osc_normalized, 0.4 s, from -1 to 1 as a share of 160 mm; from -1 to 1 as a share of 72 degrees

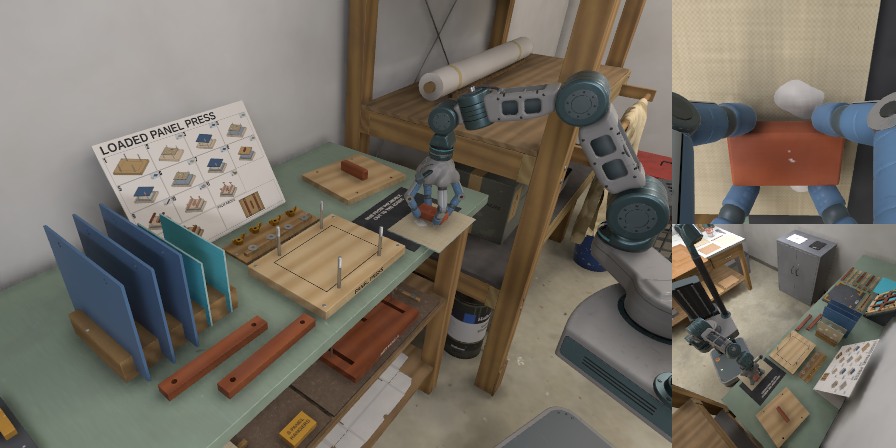R 591 142 31, -1 0 -100, 90 -44 0, 62, tips 0 -40 156, 40 0 157, 0 41 157, -41 0 157. Base. Camera -163 943 666, 70 -46 -54, -54 -84 2

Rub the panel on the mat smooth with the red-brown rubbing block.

[-0.038, 0.118, -0.048, 0.000, 0.000, 0.000, 0.42, 0.000, 0.000, 0.000, 0.004, -0.006, 0.002, -0.006, 0.000, -0.004, 0.001, -0.006, -0.004, 0.000, 0.000, 0.000]
